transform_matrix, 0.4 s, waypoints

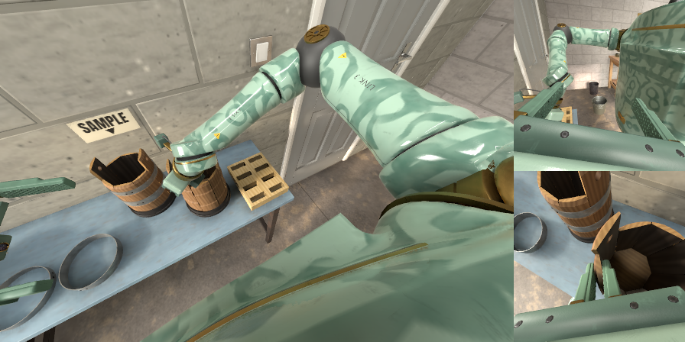R 461 25 198, 43 33 -84, 61 -79 0, 12. L 293 151 417, -27 -96 -7, -94 28 -19, 110. Base. Head -30 53. Camera 110 -36 626, 52 -30 -80, -50 -87 0
right matrix: 0.663 0.613 0.429 0.461 0.515 -0.790 0.332 0.025 0.542 0.001 -0.840 0.198; gripper: 0.012
left matrix: -0.203 -0.942 -0.269 0.293 -0.014 0.277 -0.961 0.151 0.979 -0.191 -0.070 0.417; gripper: 0.110
base: 0.000 0.000 0.000
head: -0.519 0.933

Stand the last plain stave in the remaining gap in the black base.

right matrix: 0.663 0.611 0.432 0.461 0.517 -0.791 0.326 0.025 0.541 0.007 -0.841 0.188; gripper: 0.009
